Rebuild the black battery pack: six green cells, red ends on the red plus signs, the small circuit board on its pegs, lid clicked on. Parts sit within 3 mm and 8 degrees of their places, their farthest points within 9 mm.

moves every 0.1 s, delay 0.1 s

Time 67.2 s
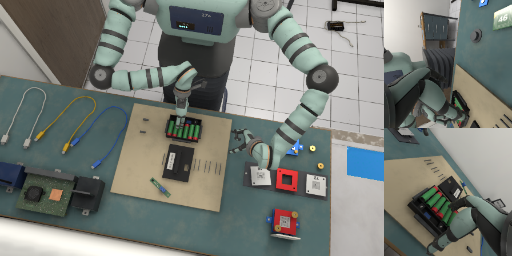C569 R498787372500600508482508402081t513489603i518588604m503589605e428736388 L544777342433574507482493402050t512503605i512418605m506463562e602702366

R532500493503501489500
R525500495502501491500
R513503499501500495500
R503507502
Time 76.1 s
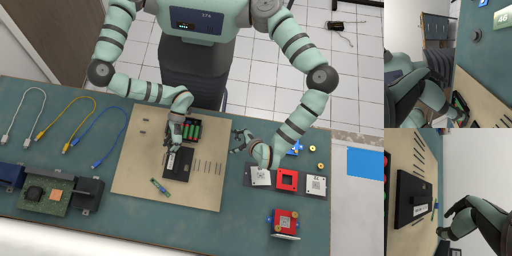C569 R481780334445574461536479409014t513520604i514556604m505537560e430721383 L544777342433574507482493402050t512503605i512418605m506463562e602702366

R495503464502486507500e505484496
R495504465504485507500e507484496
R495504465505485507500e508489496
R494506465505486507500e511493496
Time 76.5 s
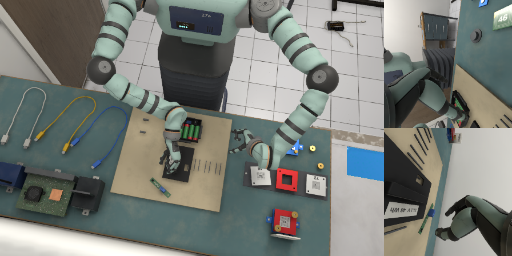C569 R479782317445568451557487419021t513516605i513563605m505537562e432714381 L544777342433574507482493402050t512503605i512418605m506463562e602702366

R495509470505487506500
R497511478504490505500
R498509487502494502500
R498504495
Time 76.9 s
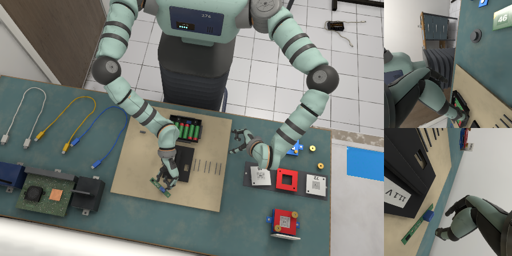C569 R478786302448565445572499431021t513516605i513563605m505537562e437713380 L544777342433574507482493402050t512503605i512418605m506463562e602702366

hold
R500499502500500500500
hold
R499498502
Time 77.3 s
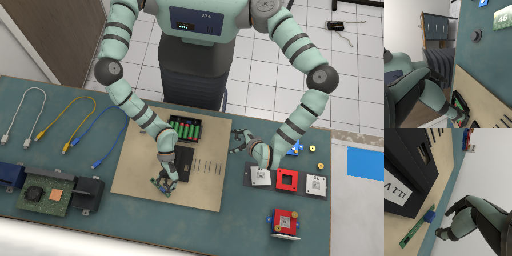C569 R478788301449566445573500432021t513516605i513563605m505537562e438714380 L544777342433574507482493402050t512503605i512418605m506463562e602702366

hold
hold
hold
R500506502
R500512502
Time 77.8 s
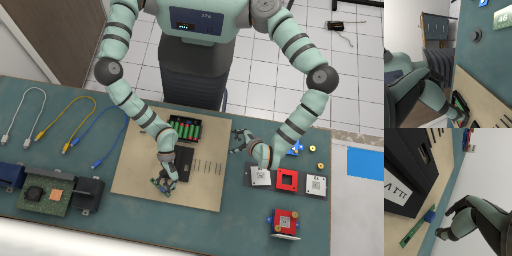C569 R478788301449566445573500432021t513516605i513563605m505537562e438714380 L544777342433574507482493402050t512503605i512418605m506463562e602702366

R500513501
R499510501
R499508502
R500504501
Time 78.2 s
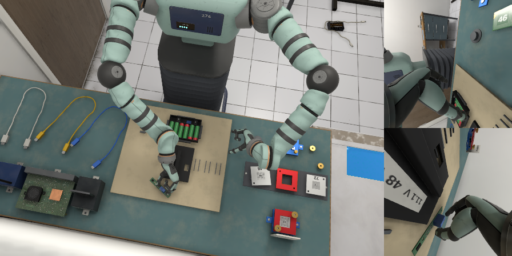C569 R478794301449566445573500432021t513516605i513563605m505537562e439719380 L544777342433574507482493402050t512503605i512418605m506463562e602702366

R500501501
R499500502
hold
hold
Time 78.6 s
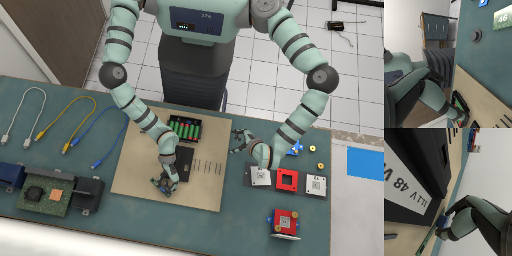C569 R478795301449566445573500432021t513516605i513563605m505537562e440720381 L544777342433574507482493402050t512503605i512418605m506463562e602702366

hold
hold
R499497501
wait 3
Rt500506500i500495500
hold
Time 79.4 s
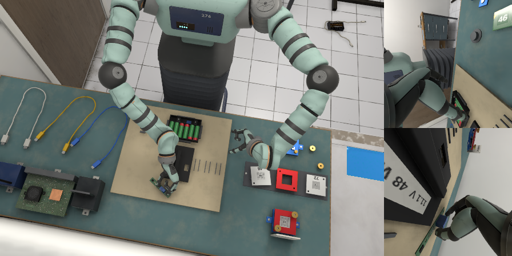C569 R478795301449566445573500432021t513516605i513563605m505537562e439720381 L544777342433574507482493402050t512503605i512418605m506463562e602702366

hold
Rt500505500i500495500
Rt500504500i500495500
Rt500504500i500495500
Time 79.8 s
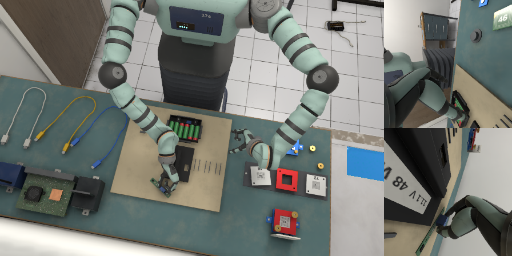C569 R478795301449566445573500432013t513522605i513558605m505537562e439720381 L544777342433574507482493402050t512503605i512418605m506463562e602702366

Rt500501499i500498499
Rt500505498i500494498m500500499
R499491503t500507498m500500497e501493499
R500479505i500494498e496482499
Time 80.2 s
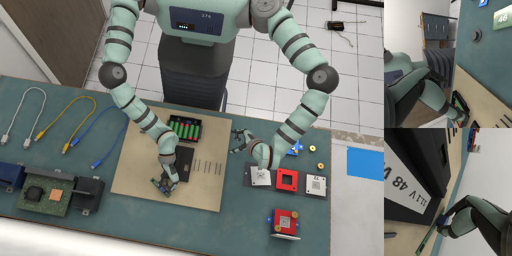C569 R478795301449566445573500432011t513523604i513556605m505537562e439720381 L544777342433574507482493402050t512503605i512418605m506463562e602702366

R504473515499497500500i501494499m500500497e488478500
R510476532499493499500m500500497e479481503
R514482544498490497500e475487506
R516490549498489497500m500500497e478494507
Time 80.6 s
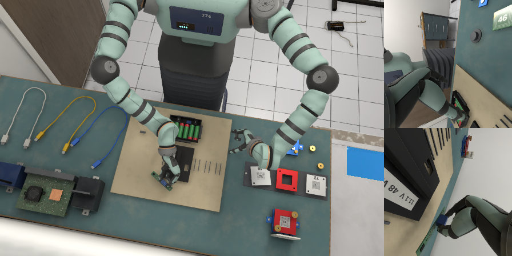C569 R480786308452565441577499436010t513524604i513556605m505537558e433711381 L544777342433574507482493402050t512503605i512418605m506463562e602702366

R517495551499488498500e483500506
R517498551499488499500e485504506
R518499552500488499500m500500498e489505505
R518499551500489500500e493505503
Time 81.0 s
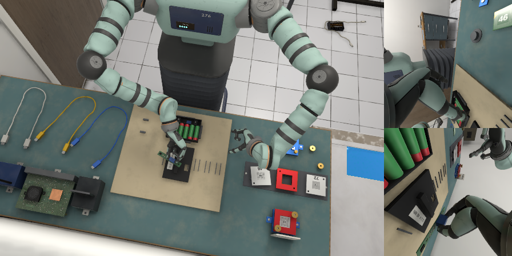C569 R488783330466565432587495451010t513524604i513556605m505537556e424710384 L544777342433574507482493402050t512503605i512418605m506463562e602702366

R517500551500489501500e496507502
R518501552501488501500e501506500
R518502551501488502500e504508499
R517503549501489503500e507512498
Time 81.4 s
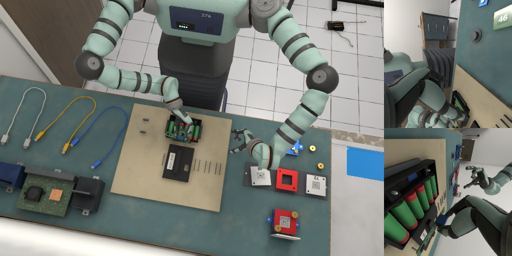C569 R496784352478565428594496467010t513524604i513556605m505537554e423713385 L544777342433574507482493402050t512503605i512418605m506463562e602702366

R514506542501491502500e508514498
R510510530501493502500
R506509518501496501500
R502504508500498500500
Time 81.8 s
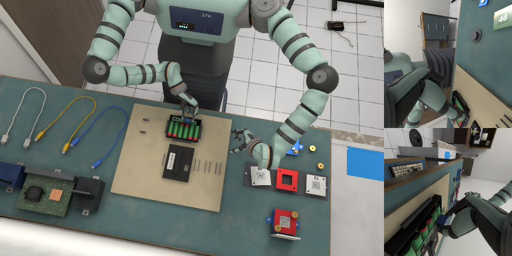C569 R502787370485565426598500480010t513524604i513556605m505537554e426719384 L544777342433574507482493402050t512503605i512418605m506463562e602702366

hold
hold
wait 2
R500499500
R500500500
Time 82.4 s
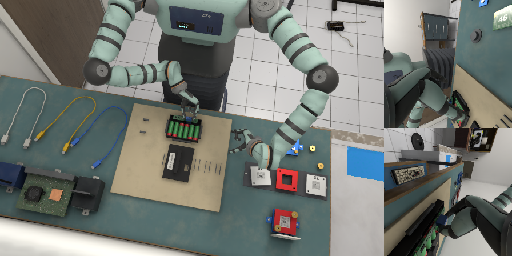C569 R503788372487566426598500482010t513524604i513556605m505537554e426721384 L544777342433574507482493402050t512503605i512418605m506463562e602702366

hold
hold
hold
R499499502
R499500502500499500500
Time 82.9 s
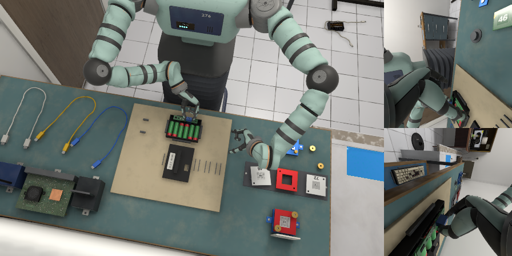C569 R503788372487566426598500482010t513524604i513556605m505537554e427721384 L544777342433574507482493402050t512503605i512418605m506463562e602702366

R499504501
R499507501
R499506501
R500504501
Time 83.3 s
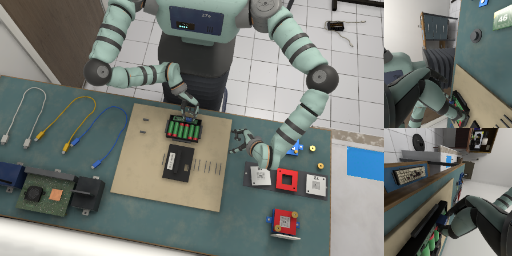C569 R502791372487566426599500483010t513524604i513556605m505537554e426722385 L544777342433574507482493402050t512503605i512418605m506463562e602702366

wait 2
R499499501t501504499i501495499
Rt500501500i500498500
Rt500499500i500501500
Rt500499500i500501500
Rt500498500i500502500
Rt500497500i500503500
Rt500495500i500505500m500500501
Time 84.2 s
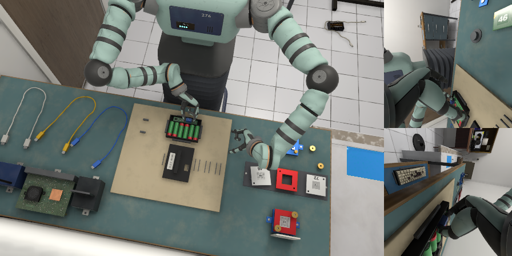C569 R502792372487566426599500483012t512522604i513557606m505537554e426723385 L544777342433574507482493402050t512503605i512418605m506463562e602702366

Rt500495500m500500504
Rm500500505
Rm500500505
R499497501m500500505
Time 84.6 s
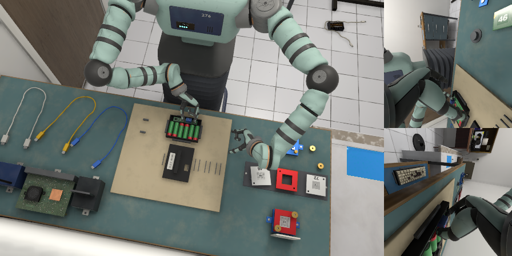C569 R502792372487566426599500483019t512517604i513562606m505537557e426723385 L544777342433574507482493402050t512503605i512418605m506463562e602702366

R499488499e499488498
R498480494e498479497
R494482480500500499500e494472498
R490487467e492470500
